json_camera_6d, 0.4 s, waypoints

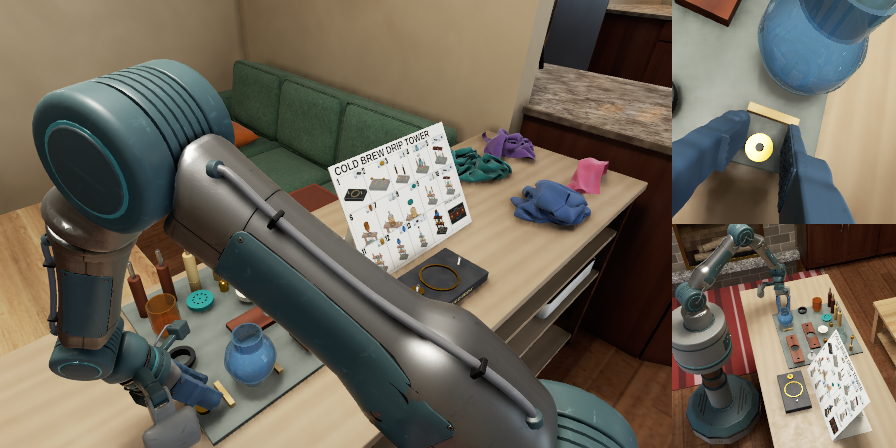R -214 298 749, 45 56 69, 68 28 -68, 34. Base. Camera 713, 0 -83 -56
{"arm": {"position": [-0.214, 0.298, 0.749], "rotation": [0.578, -0.775, 0.255, 0.679, 0.284, -0.677], "gripper": 0.034}, "base": [0.000, 0.000, 0.000]}

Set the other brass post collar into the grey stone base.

{"arm": {"position": [-0.214, 0.314, 0.762], "rotation": [0.583, -0.771, 0.258, 0.682, 0.291, -0.671], "gripper": 0.034}, "base": [0.000, 0.000, 0.000]}
